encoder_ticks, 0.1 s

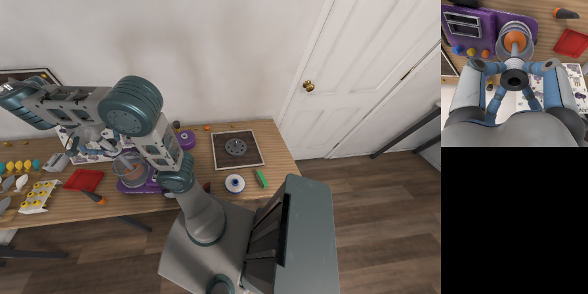R joints 32 -51 -2 103 44 73 -10, 520 -92 322, 9 -18 -98, 96 -25 14, 51, tips 0 -35 157, 35 0 158, 0 35 157, -36 0 157. Torso joints 576. Base. Head -69 52. Camera -33 93 781, 22 -58 -79, -93 -36 0
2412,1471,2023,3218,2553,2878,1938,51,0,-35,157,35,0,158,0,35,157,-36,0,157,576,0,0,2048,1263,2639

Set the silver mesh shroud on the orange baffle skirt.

2430,1462,2021,3255,2476,2849,2011,36,0,-23,153,15,0,150,0,17,150,-17,0,150,576,0,0,2048,1263,2639
